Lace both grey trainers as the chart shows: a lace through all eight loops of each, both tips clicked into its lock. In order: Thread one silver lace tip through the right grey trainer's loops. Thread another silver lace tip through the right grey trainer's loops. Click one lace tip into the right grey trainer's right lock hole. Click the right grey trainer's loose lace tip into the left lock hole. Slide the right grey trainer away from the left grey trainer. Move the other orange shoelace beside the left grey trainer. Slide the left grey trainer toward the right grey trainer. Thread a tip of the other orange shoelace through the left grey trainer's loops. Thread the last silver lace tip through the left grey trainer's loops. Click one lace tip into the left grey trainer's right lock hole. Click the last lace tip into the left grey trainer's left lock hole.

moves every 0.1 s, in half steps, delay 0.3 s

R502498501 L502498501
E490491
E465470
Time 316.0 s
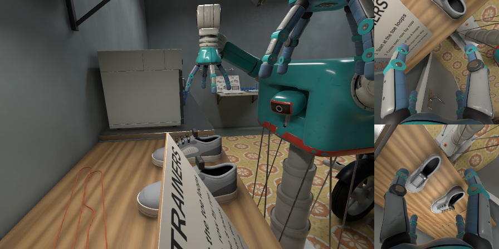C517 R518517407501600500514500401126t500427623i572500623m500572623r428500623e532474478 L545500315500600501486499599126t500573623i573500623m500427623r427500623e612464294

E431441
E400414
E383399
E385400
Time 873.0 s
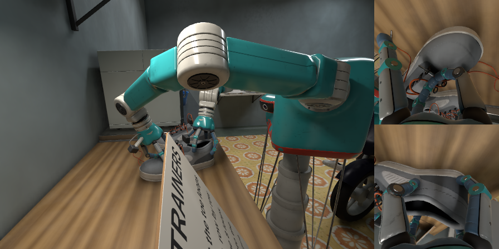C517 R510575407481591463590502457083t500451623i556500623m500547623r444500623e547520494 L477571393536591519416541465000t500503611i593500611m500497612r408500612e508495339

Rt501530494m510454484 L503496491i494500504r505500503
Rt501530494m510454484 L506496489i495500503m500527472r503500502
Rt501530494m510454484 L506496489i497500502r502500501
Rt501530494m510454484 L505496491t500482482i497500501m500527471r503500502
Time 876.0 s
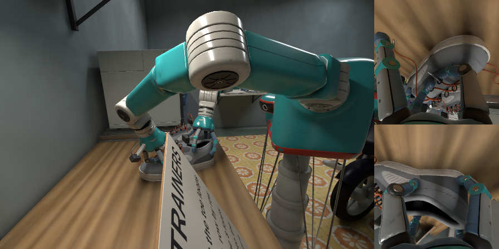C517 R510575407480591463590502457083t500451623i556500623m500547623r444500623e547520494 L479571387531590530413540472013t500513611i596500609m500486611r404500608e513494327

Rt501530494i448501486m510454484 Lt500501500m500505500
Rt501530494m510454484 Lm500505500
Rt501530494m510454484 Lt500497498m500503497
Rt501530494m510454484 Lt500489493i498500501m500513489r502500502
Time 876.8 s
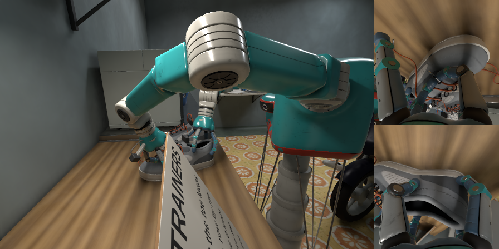C517 R510575407480591463590502457083t500450623i556500623m500547623r444500623e547520494 L479571387531590530413540472001t500508610i595500609m500494610r404500609e513494328

Rt501530494m510454484r536501495 Li495500504r506500504
Rt501530494m510454484r536501495 Li494500504
Rt501530494m510454484r536501495 L503498497t500491493m500513489r506500504
Rt501530494m510454484r536501495 L506498489t500489491m500516486r506500503
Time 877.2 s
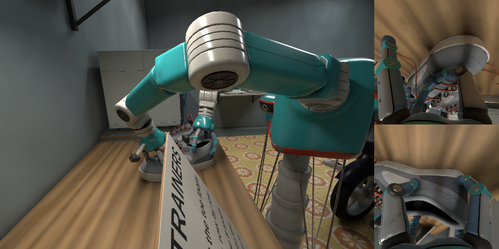C517 R510575407480591463590502457083t500450623i556500623m500547623r444500623e547520494 L479571387531590530413540472000t500507610i590500614m500494610r410500614e513494328

Rt501530494m510454484r536501495 L508496484t500492494i496500502m500512490r506500503
Rt501530494m510454484r536501495 L508492484497500503500i496500502m500511491
Rt501530494i449501486m510454484r536501495 L509484482492500505500i496500502r504500502
Rt501530494m510454484r536501495 L512472472487502508500i496500502r504500502
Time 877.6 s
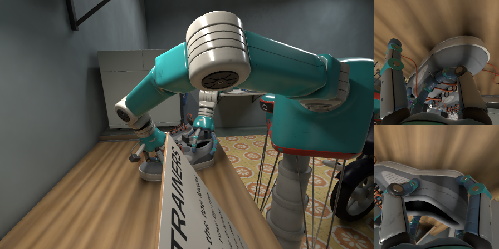C517 R510575407480591463590502457083t500451623i556500623m500547623r444500623e547520494 L479571386531590530413540472000t500506610i584500618m500494610r418500619e513494327

Rt501530494i448501486m510454484r536501495 L514462460479506511500
Rt501530494m510454484r536501495 L512454449466514513500i497500501
Rt501530494i449501487m510454484r536501495 L509450439457520514500t500491493i497500501m500514489
Rt501530494i449501487m510454484r536501495 L503446433456526516500t500489491m500516486
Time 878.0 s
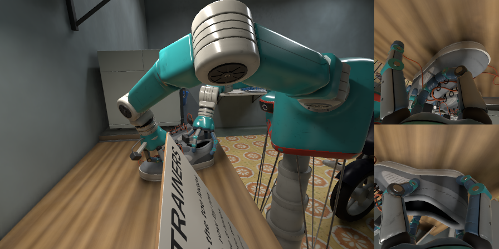C517 R510575407480591463590502457083t500450623i556500623m500547623r444500623e547520494 L482568380527593523411534470000t500506610i579500620m500494610r424500622e517488323

Rt501530494i448501486m510454484r536501495 L497442425462528518500t500488489m500518483
Rt501530494i448501486m510454484r536501495 L491438420471528521500t500486488m500521480
Rt501530494m510454484r536501495 L486436416479528522500t500488490m500519483
Rt501530494i449501486m510454484r536501495 L484436415481526523500t500490492i498500501m500515487r501500500
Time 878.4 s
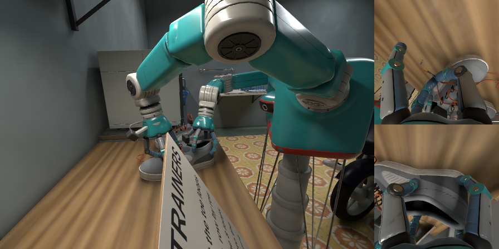C517 R510575407480591463590502457083t500450623i556500623m500547623r444500623e547520494 L482557366517598491404514478000t500506610i576500622m500494610r425500622e522480321

Rt501530494m510454484r535501495 L482438415484526522500t500493495m500512491
Rt501530494m510454484r535501495 L484442420486526521500t500493494i499500500
Rt501530494i448501486m510454484r535501495 L487450431489522519500r499500500
Rt501530494i449501486m510454484r535501495 L490464452491516514500
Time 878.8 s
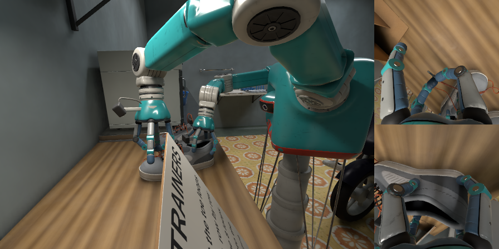C517 R510575407480591464590502457083t500450623i556500623m500547623r444500623e547520494 L479546350499597476400497494000t500506610i575500622m500494610r425500622e529477314

Rt501530494i449501487m510454484r535501495 L494476470493510508500
Rt501530494m510454484r535501495
Rt501530494i448501486m510454484r535501495
Rt501530494i448501486m510454484r535501495
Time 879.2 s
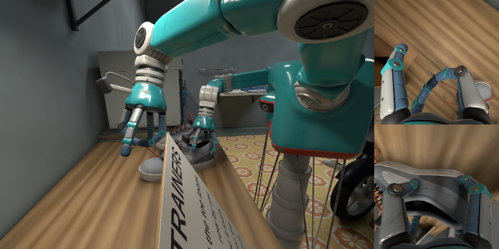C517 R510575407480591464590502457083t500450623i556500623m500547623r444500623e547520494 L475536335482593469402484511000t500506611i574500622m500494611r425500622e539478304

Rt501530494i449501486m510454484r535501495
Rt501530494i449501486m510454484r535501495
Rt501530494i449501486m510454484r535501495
Rt501530494i449501486m510454484r535501495
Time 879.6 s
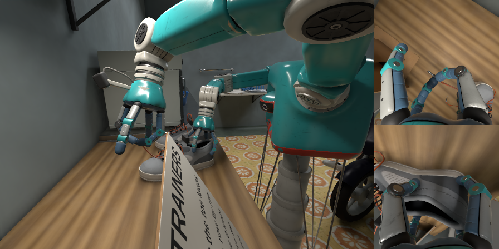C517 R510575407480591464590502457083t500450623i556500623m500547623r444500623e547520494 L475535334480593468402483513000t500506611i574500622m500494611r425500622e540479303

Rt501530494i449501486m510454484r535501495 L502496501
Rt501530494i449501486m510454484r535501495
Rt501530494i449501486m510454484r535501495
Rt501530494i449501486m510454484r535501495
Rt501530494i449501486m510454484r535501495
Rt501530494i449501486m510454484r535501495 L497490490
Rt501530494i449501486m510454484r535501495 L493482478499502502500
Rt501530494i448501486m510454484r535501495 L485466459499506504500e517498489
Rt501530494i449501486m510454484r535501495 L477450441499508504500
Rt501530494i449501486m510454484r535501495 L473438427499508504500
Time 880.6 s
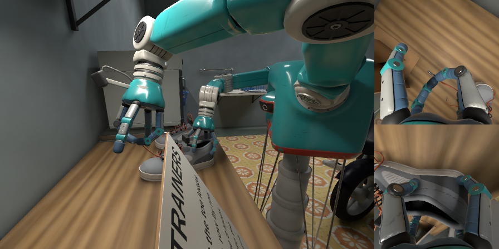C517 R510575407480591464590502457083t500450623i556500623m500547623r444500623e547520494 L474533332479592468402483513000t500506611i574500622m500494611r425500622e541479303

Rt501530494i449501486m510454484r535501495 L471438421497508503500
Rt501530494i449501486m510454484r535501495 L469434421496510505500
Rt501530494i449501486m511454484r535501495 L469434421496510505500
Rt501530494i449501486m511454484r535501495 L469434421497508503500
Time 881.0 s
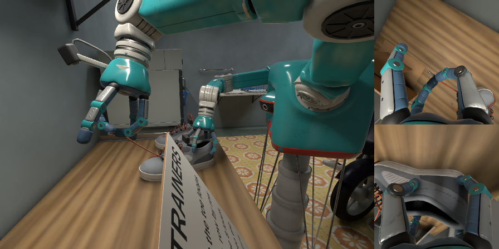C517 R510575407480591464590502457083t500450623i556500623m500547623r444500623e547520494 L469523319475592468404481519000t500506611i574500622m500494611r425500622e544479301

Rt501530494i448501486m511454484r535501495 L469436421497508503500
Rt501530494i449501487m511454484r535501495 L474446435497514503500t500492494i501500500
Rt501530494i449501486m511454484r535501495 L480458455496522501500
Rt501530494i449501486m511454484r535501495 L494488500496540492500
